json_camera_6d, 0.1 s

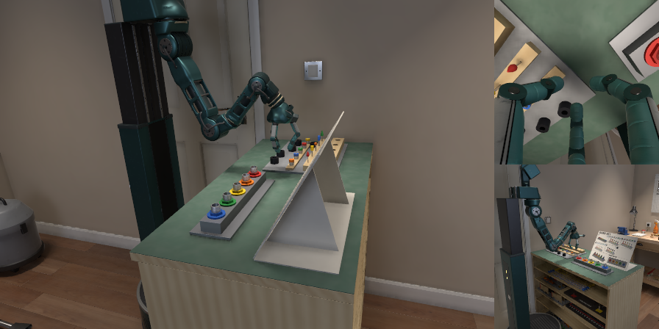R 127 -66 1253, 6 94 33, -100 4 9, 39, tips 0 -28 152, 24 14 152, -24 14 153. Base. Camera 1332, -7 -94 -33
{"arm": {"position": [0.127, -0.066, 1.253], "rotation": [-0.070, 0.329, -0.942, -0.996, 0.036, 0.087], "gripper": 0.039, "thumb": [0.000, -0.028, 0.152], "index": [0.024, 0.014, 0.152], "middle": [-0.024, 0.014, 0.153]}, "base": [0.000, 0.000, 0.000]}

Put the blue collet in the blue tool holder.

{"arm": {"position": [0.154, -0.078, 1.300], "rotation": [0.009, 0.336, -0.942, -0.998, 0.066, 0.014], "gripper": 0.039, "thumb": [0.000, -0.028, 0.152], "index": [0.024, 0.014, 0.152], "middle": [-0.023, 0.014, 0.152]}, "base": [0.000, 0.000, 0.000]}
